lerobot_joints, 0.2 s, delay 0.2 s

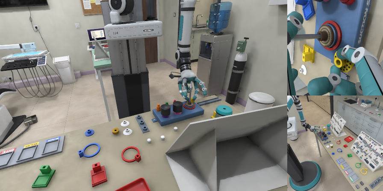R joints -62 64 118 62 -46 -141, 408 310 914, 71 -3 -71, -55 61 -57, 65, tips 0 -84 147, 17 -5 148, -13 -17 93, -9 14 148, -75 -24 147. Torso joints 914. Base. Camera 1064 8 1319, -87 7 -48, 12 99 -7
{"j1.pos": -61.8, "j2.pos": 64.4, "j3.pos": 117.8, "j4.pos": 62.2, "j5.pos": -46.2, "j6.pos": -141.1, "grip.pos": 41, "thumb_x.pos": 0.0, "thumb_y.pos": -83.6, "thumb_z.pos": 146.5, "index_x.pos": 16.7, "index_y.pos": -5.3, "index_z.pos": 148.5, "middle_x.pos": -12.9, "middle_y.pos": -16.8, "middle_z.pos": 93.5, "ring_x.pos": -9.5, "ring_y.pos": 13.8, "ring_z.pos": 148.1, "little_x.pos": -75.3, "little_y.pos": -24.2, "little_z.pos": 146.8, "t1.pos": 913.6, "forward.pos": 0.0, "left.pos": 0.0, "turn_left.pos": 0.0}

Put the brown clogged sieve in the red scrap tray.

{"j1.pos": -61.7, "j2.pos": 64.4, "j3.pos": 117.8, "j4.pos": 62.2, "j5.pos": -46.2, "j6.pos": -141.1, "grip.pos": 44, "thumb_x.pos": 0.0, "thumb_y.pos": -83.8, "thumb_z.pos": 146.4, "index_x.pos": 22.7, "index_y.pos": -6.9, "index_z.pos": 148.8, "middle_x.pos": -12.9, "middle_y.pos": -16.8, "middle_z.pos": 94.4, "ring_x.pos": -13.4, "ring_y.pos": 18.3, "ring_z.pos": 148.0, "little_x.pos": -75.5, "little_y.pos": -24.2, "little_z.pos": 146.8, "t1.pos": 913.6, "forward.pos": 0.1, "left.pos": 0.0, "turn_left.pos": 0.0}
